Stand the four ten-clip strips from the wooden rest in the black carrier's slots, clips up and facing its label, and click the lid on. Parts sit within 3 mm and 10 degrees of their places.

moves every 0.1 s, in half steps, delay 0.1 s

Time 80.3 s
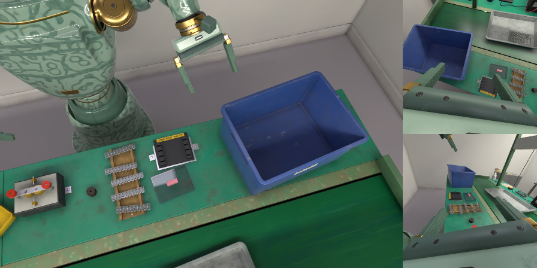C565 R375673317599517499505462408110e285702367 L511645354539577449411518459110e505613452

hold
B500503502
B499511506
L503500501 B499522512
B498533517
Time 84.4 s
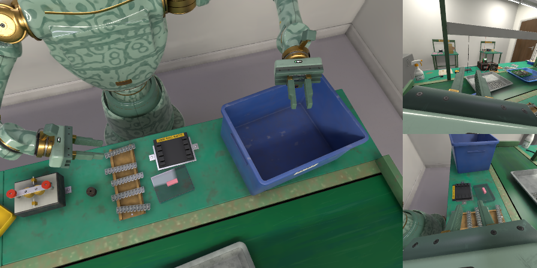C565 R433689326583555512528479406036e333692354 L557642332486496401403520513024e561645458

R497514499501502513500 L414536476510534494500
R497514499500502512500 L410542481515532493500
R497516499502502511500 L407544488516532492500
R496516500503502512500 L406550493519532493500
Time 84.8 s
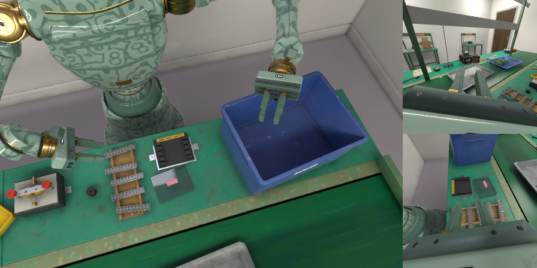C565 R432693325578562511528482406036e333690352 L538651327462507408411523539024e563644450

R496514500501502513500 L407552499521532492500
R497514499501502513500 L409556505522530491500
R497514499503500512500 L411558509524528490500
R497514499503500512500 L417558510524526490500
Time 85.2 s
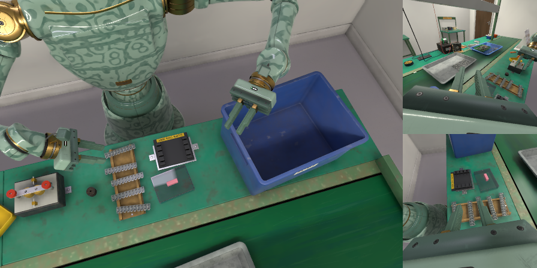C565 R432696325571569512528487405036e334687349 L518663328444524421423520561024e564644442

R497516499501502513500 L419560513524526490500
R497514499501502513500 L425562516525524487500
R496514500501502513500 L429562519525524484500e498484444
R496514500502502511500 L433560518525524484500
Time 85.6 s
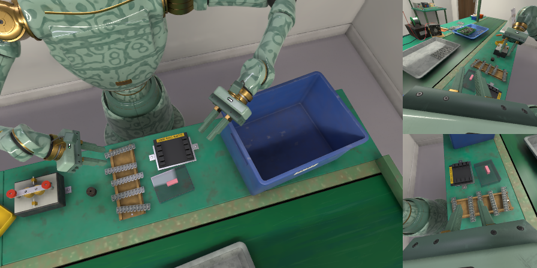C565 R431700325564576512528491404036e335685347 L501677331434543439438513577024e564643431

R496516500502502511500 L439560520524522482500
R497514499501502513500 L447560521525520480500
R497514499501502513500 L453554520524520478500
R497514499503502512500 L460550516524520478500
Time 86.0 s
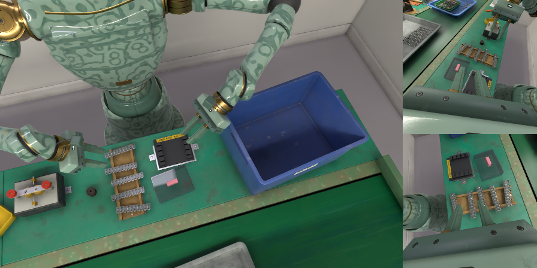C565 R430703325557581512528495404036e337684345 L489690335433562460452506588024e562639418

R494512499502502511500 L466546514521518477500
R496510500501500509500e508500495 L474538512519518474500
R497510499501500509500 L479532508517518470500
R499508498500502507500 L485522502514516470500
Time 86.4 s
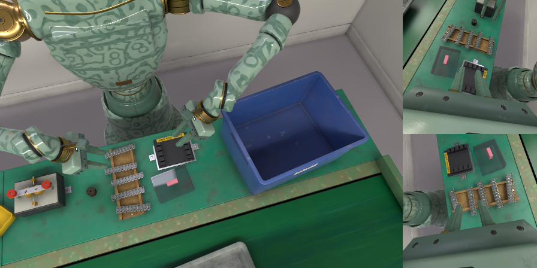C565 R430706324551585513527498404036e339683343 L483699337443579479466500594024e557634404

R498506501502502506500 L490514499511514469500
R499504503500500504500 L494506499508510476500
R498502501 L499500498504506483500
R500500500501500502500 L502500499e487482487
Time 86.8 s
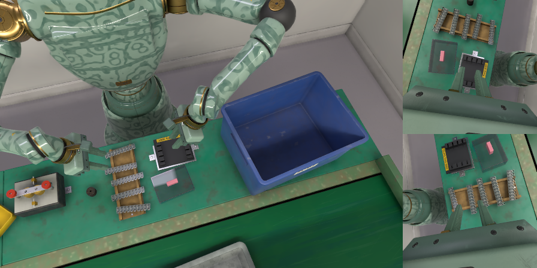C565 R429707324549586513527499404036e339683343 L482701337457589488473500596024e551628395

L500500500501500497500e495488496
R499498503500500500500
hold
hold
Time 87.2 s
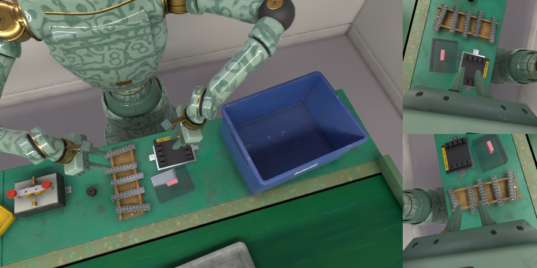C565 R429707325548587513527500404036e339683343 L482701336458590488473500596024e551627394

hold
hold
L499498503
hold
R500498500 L498498501
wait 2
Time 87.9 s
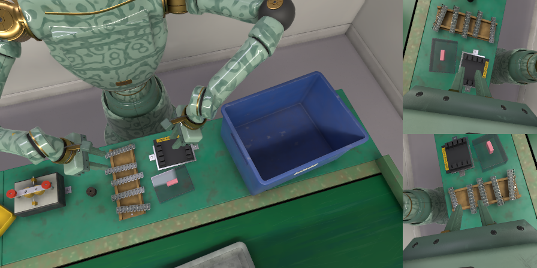C565 R429707324548587513527500404036e339682342 L482701337458590488473500596024e551627394

hold
R501520521500496500500
R502544541500492500500
R501564558500490500500
R501576566500488500500
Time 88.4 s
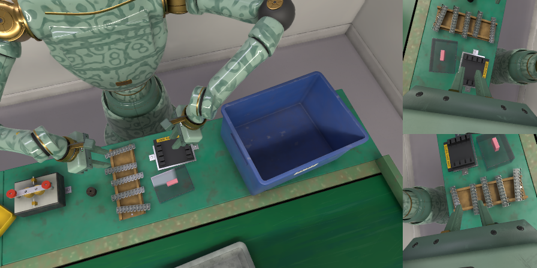C565 R430713330548587515530500405036e338687346 L482701337458590488473500596024e551627394

R501572554500488500500
R501560532
R501542516
R499522506500498500500e501512513
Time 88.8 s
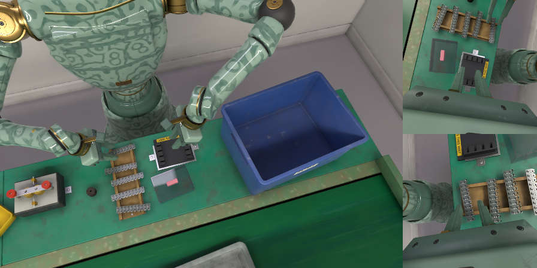C565 R430728340547586519536500407036e337692352 L482701337458590488473500596024e551627394

R498510501
R500506500
hold
hold
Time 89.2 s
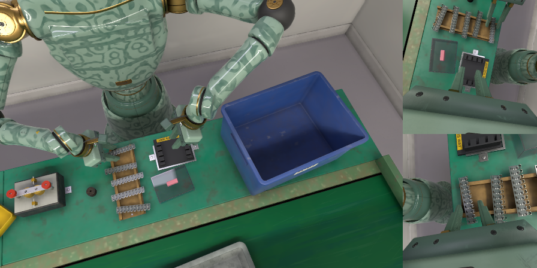C565 R430730340547586519537500407036e337693353 L482701337458590488473500596024e551627394

hold
hold
hold
R499498503
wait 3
R500498500500500500481
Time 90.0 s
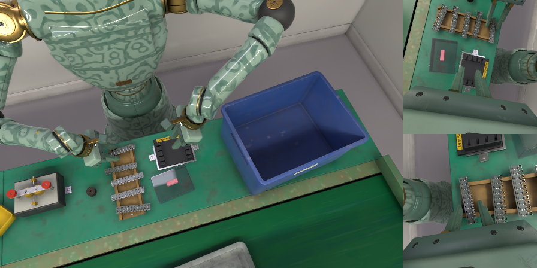C565 R430730340547586519537500407036e337693353 L482701337458590488473500596024e551627394

hold
hold
hold
R500492500498500501494 L498500501501498502500
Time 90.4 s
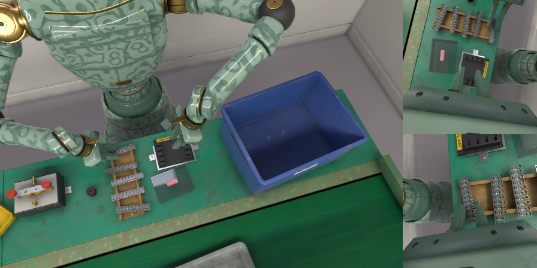C565 R430730340547586519537500407021e337693353 L482701337458590488473500596024e551627394

R501478502497500499500 L497500502505496504500
R509466499495496496500 L497500502511490507500
R519460493489490490500 L492500503516482511500
R529464489484486486500 L490500504518478514500
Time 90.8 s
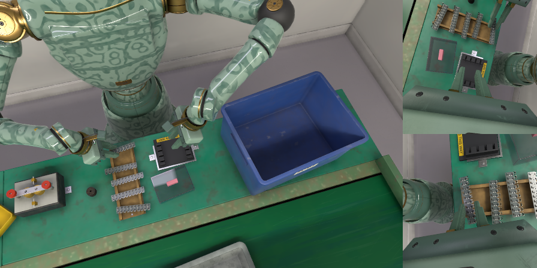C565 R432724340549586516540495409021e338692351 L481701337454588492466491594024e551628394

R536472487478482483500 L492500503518476514500
R541480486476480480500 L491500501520476513500
R541482486474480478500 L489500502521476515500
R541480486474480478500 L489500502521476515500
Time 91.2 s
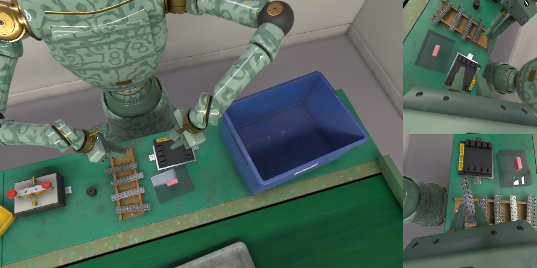C565 R441719337559580510550473418021e341692349 L479701337446584496452473583024e551632393

R541480486473480479500 L491500501521476515500
R542480488473480479500 L491500501521476515500
R542480488474480478500 L491500501520476516500
R541480486474480478500 L489500502520476516500
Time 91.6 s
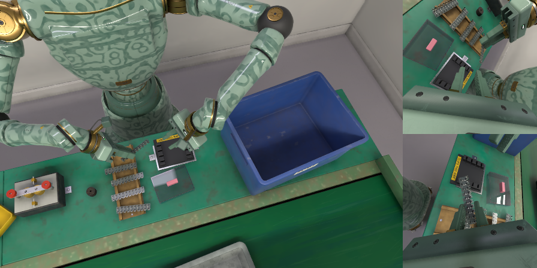C565 R450715334570572504556450434021e344694349 L477702337437578498442455568024e552636394

R541480486474480478500 L489500502521476515500
R540478489476480480500e523512502 L488500500520478513500
R540478489476480480500 L486502500517480513500
R535482492478482483500 L481502500514484510500
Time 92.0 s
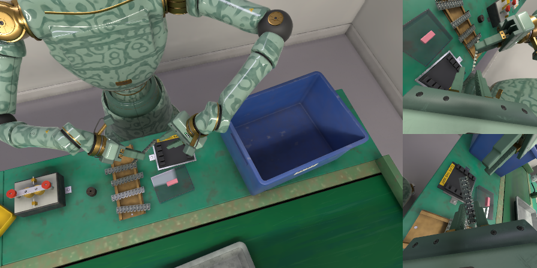C565 R459710331579561503555430454021e349696349 L474702337429571498438439549024e553639394

R525488494483488487500 L482504502509490506500
R514492496490494492500 L485504502504494502500
hold
hold
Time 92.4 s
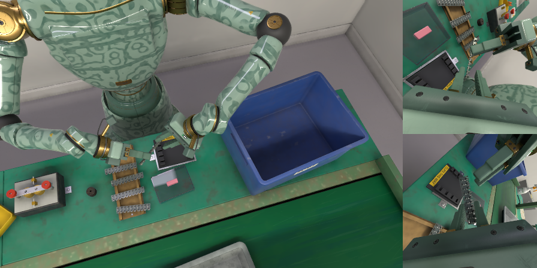C565 R462709329583556503553423463021e350696349 L471703337428569497437436543024e552640393

R501498502 L498498501
hold
hold
L488510496
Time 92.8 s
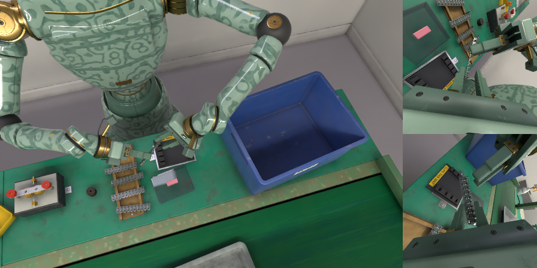C565 R463709330583556503553424463021e351696349 L471703337428569497437436543024e552640393

L476520492498502501500
L472524489
L473522491
L483514496
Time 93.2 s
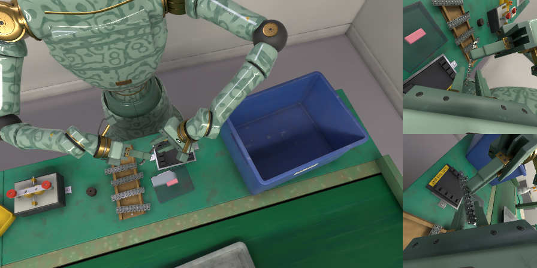C565 R463709329583556503553424463021e351696349 L466708335427569497438436544024e549643389

hold
hold
L500498500500500500476
L500498500
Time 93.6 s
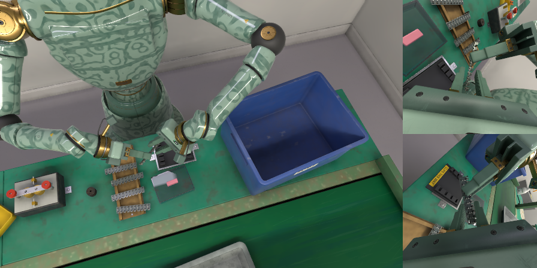C565 R463708330583556503553424463021e351696349 L465708335427569497437436544007e549644388

hold
R498500501499498498500
R498500501499498498514
hold
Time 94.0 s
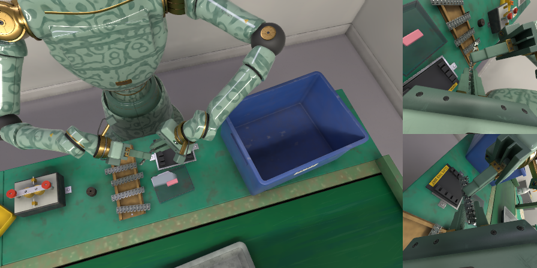C565 R463709329583556503553423464027e350696349 L465708335428569497437436544007e548643388

R501498502500500500500
R501498502
R498498501
R487494501 L504504500
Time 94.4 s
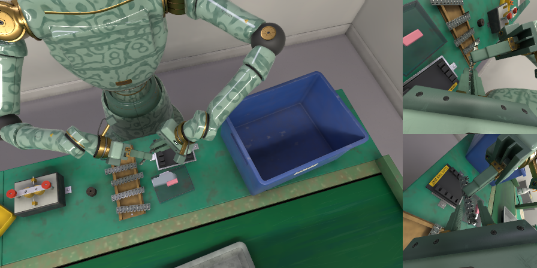C565 R462709329583556503553423464035e350696349 L465708335427569497438436544007e549644388

R475488502504502502500 L509508499497502499500
R463488502509508506500 L514512503492508495500
R458492501514514510500 L517514508487514491500
R456500502520518513500 L517514515485518488500
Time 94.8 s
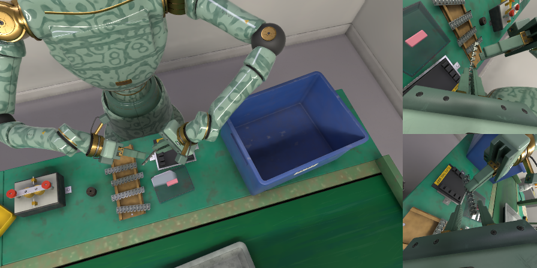C565 R455707330581559502554428456035e345694349 L468711335429571497438440551007e549644389

R460506504523520514500 L516512521482522486500e502480503
R463510505522522517500 L517512523480522484500
R463512502522522517500 L517512523480522484500
R467516497522522517500 L517512523480522487500
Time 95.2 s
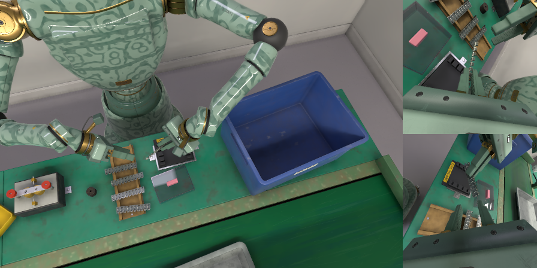C565 R447709330573568501553444436035e340692350 L472714340437578498442455568007e550640390

R471520495525522517500 L515512524480524487500
R476522492524520516500 L515512524482524486500
R477522491522520517500 L516510521480522484500
R477522491522522517500 L516510521479522485500
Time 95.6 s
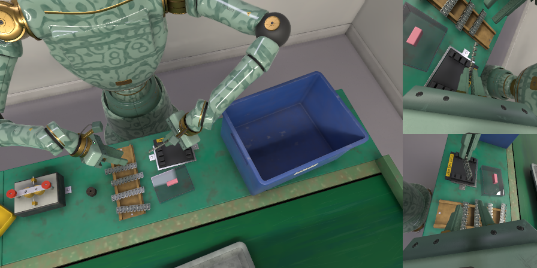C565 R441714328565576503547463420035e339690349 L475716345445584496452473583007e551638392

R477522491522522517500 L517512523482522486500
R477522493524522516500e505502497 L517512523482522486500
R477522493524522516500e505502497 L517512520482522486500e510500515
R479522492522520517500e507498496 L514514519483520487500e509508514
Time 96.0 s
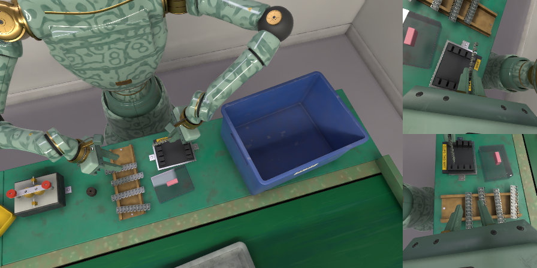C565 R436719326556583507535484408035e340690348 L479719349453588492465490593007e553636395

R480520491521520515500 L512516516484516489500e507510512
R485514495516516511500 L506516510490510492500e508514509
R490506499510510508500 L503512505495506496500e506514506
R494502499505504504500 L501508502e501510502
